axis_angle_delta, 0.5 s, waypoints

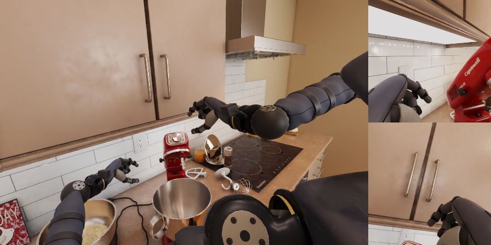R 351 299 507, 41 70 -58, 68 18 71, 29, tips 15 16 125, 15 77 126, 6 44 74, -10 40 66, -21 39 60. L 427 535 284, 55 -59 -59, -82 -24 -52, 32, tips 15 -14 125, 15 -79 126, 6 -44 74, -10 -40 66, -22 -39 60. Camera -154 283 650, 96 8 -28, 7 -100 -5

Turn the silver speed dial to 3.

right position: -0.5 -0.5 0.6; rotation: -0.86 0.52 -0.02 0.2; gripper: 2.9; thumb: 0.0 0.0 -0.1; index: 0.0 0.0 0.0; middle: 0.0 0.0 0.0; ring: 0.0 0.0 0.0; little: 0.0 0.0 0.0
left position: -0.7 0.6 -0.2; rotation: 0.69 0.73 0.00 0.5; gripper: 3.3; thumb: 0.0 0.0 0.0; index: 0.0 0.0 0.0; middle: 0.0 0.0 0.0; ring: 0.0 0.1 -0.1; little: 0.0 0.0 0.0
